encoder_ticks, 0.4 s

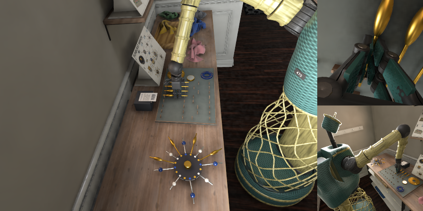R joints 123 32 10 108 -66 -28 61, 671 -364 31, 0 0 -100, -36 -93 0, 4. Torso joints 720. Camera 869 554 966, -4 -68 -73, -97 20 -13
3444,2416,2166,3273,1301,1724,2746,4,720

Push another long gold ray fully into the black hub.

3479,2421,2165,3289,1318,1703,2733,0,720
